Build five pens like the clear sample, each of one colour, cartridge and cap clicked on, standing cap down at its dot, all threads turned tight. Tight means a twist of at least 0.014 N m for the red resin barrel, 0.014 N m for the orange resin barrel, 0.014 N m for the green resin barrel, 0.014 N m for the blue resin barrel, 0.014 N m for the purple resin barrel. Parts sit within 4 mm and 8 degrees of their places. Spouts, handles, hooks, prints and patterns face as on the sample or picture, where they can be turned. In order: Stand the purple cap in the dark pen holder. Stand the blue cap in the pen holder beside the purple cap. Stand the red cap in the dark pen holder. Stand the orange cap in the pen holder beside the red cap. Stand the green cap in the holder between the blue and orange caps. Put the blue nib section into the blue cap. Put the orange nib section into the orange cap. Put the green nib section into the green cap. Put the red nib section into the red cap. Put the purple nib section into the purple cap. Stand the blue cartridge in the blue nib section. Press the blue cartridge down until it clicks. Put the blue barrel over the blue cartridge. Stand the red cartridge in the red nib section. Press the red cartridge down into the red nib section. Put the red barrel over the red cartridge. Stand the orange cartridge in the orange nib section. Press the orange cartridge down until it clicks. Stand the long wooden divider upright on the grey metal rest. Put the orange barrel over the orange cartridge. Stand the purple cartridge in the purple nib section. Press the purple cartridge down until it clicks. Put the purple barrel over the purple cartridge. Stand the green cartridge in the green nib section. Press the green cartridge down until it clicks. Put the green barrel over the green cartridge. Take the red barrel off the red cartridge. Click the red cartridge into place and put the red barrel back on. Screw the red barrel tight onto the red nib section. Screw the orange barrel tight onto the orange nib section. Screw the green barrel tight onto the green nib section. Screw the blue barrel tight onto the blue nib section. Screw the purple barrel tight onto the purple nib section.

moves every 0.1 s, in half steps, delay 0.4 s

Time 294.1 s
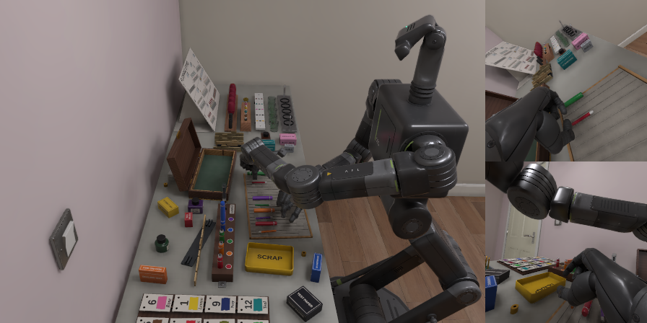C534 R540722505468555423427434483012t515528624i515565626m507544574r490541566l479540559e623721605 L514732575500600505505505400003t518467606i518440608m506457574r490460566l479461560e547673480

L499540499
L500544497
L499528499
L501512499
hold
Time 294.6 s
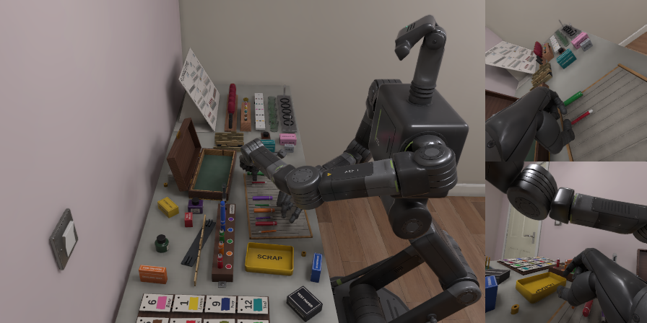C534 R540722505468555423427434483012t515528624i515565626m507544574r490541566l479540559e623721605 L514736576500600505504505400003t518467606i518440608m506457574r490460566l479461560e548675481

hold
hold
L500500500
L500502500
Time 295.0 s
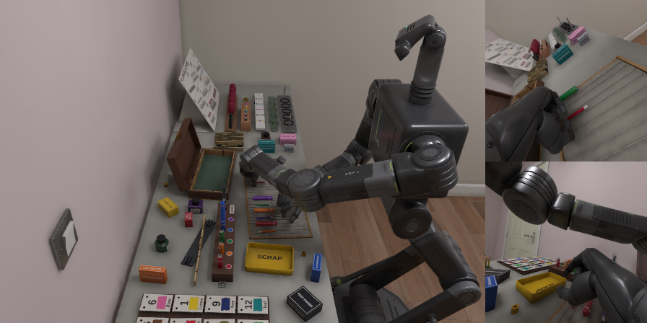C534 R540722505468555423427434483012t515528624i515565626m507544574r490541566l479540559e623721605 L514740576500600505504505400003t518467606i518440608m506457574r490460566l479461560e549677482

L501504499
L500504497
L500504497
hold
L501502499
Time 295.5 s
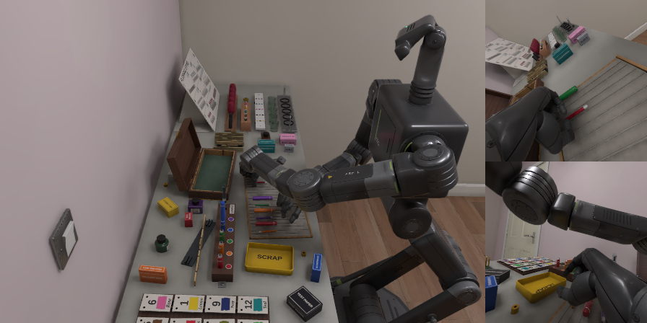C534 R540722505468555423427434483012t515528624i515565626m507544574r490541566l479540559e623721605 L514741576500600505504505400003t518467606i518440608m506457574r490460566l479461560e550678483

L501502499
L501498499t500500501
hold
hold
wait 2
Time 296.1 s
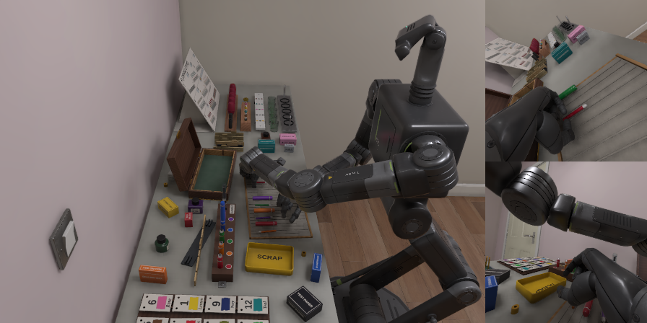C534 R540722505468555423427434483012t515528624i515565626m507544574r490541566l479540559e623721605 L514742576500600505504505400003t518467606i518440607m506457574r490460566l479461560e550678483

hold
L500502497t500499500i500501500
Lt500496500i500505500
L500504497
hold
Lt500498501i501504501
Li501504501
Lt500503500i500500501
Lt500500498i500501498m500500499r500500499l500500499
